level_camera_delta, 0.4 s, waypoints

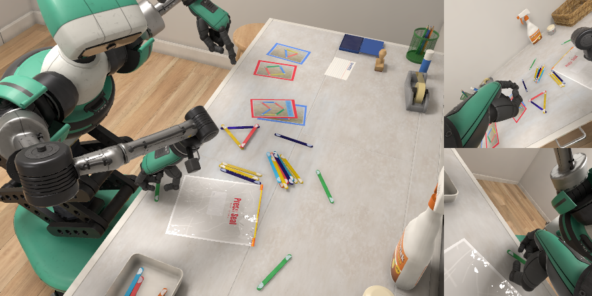R -137 807 724, 0 100 0, -100 0 -3, 9, tips 17 30 106, 18 64 107, 6 44 74, -10 40 66, -21 39 59. L -15 588 1000, 0 100 0, -92 0 39, 0, tips 32 -78 94, 29 -110 122, 6 -40 64, -10 -38 58, -22 -38 55. Camera 821, 1 68 74, 100 -2 0

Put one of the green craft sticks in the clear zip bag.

R490511502500500500499t500500500i500500500m500500501r500500500l500500500 L500500500500500500500t500500500i500500500m500500501r500499500l500500501
